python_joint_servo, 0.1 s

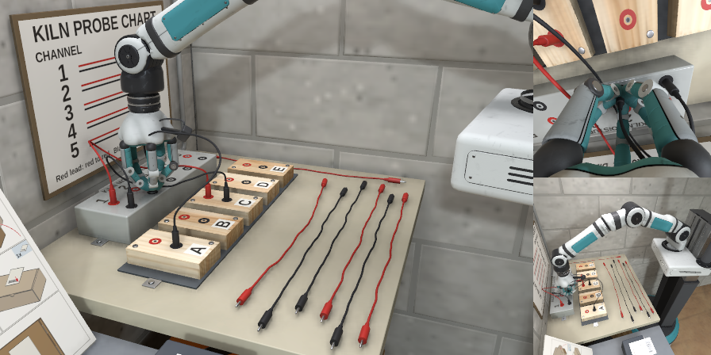R joints -16 63 59 2 58 -20, 726 201 78, -1 3 -100, 82 58 0, 4, tips 0 -11 144, 7 -3 142, 5 6 143, -5 10 144, -12 -5 143. Torso joints 767. Base. Camera 34 858 468, 50 -78 -38, -84 -54 0
arm.servo_j([-0.280, 1.098, 1.029, 0.038, 1.021, -0.354])
arm.gripper.move(0.004)
arm.move_thumb(0.000, -0.011, 0.144)
arm.move_index(0.007, -0.003, 0.142)
arm.move_middle(0.005, 0.006, 0.143)
arm.move_ring(-0.005, 0.010, 0.144)
arm.move_little(-0.012, -0.005, 0.143)
torso.move(0.767)
base.move(0.000, 0.000, 0.000)

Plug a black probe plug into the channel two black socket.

arm.servo_j([-0.280, 1.119, 1.020, 0.039, 1.012, -0.355])
arm.gripper.move(0.023)
arm.move_thumb(0.000, 0.012, 0.127)
arm.move_index(-0.020, 0.006, 0.117)
arm.move_middle(-0.014, -0.019, 0.116)
arm.move_ring(0.014, -0.019, 0.115)
arm.move_little(0.015, 0.006, 0.119)
